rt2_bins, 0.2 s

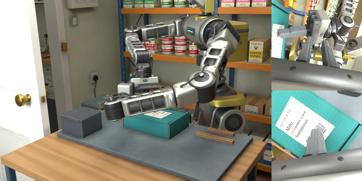R 348 184 953, 0 43 -90, 100 -1 0, 0. L 398 232 1042, -46 -89 0, 0 0 100, 22. Base. Camera 551 1375 1390, -13 -95 -29, -99 14 -4

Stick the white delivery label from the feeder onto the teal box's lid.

0 128 127 135 128 128 128 255 127 128 136 128 128 128 203 128 128 128
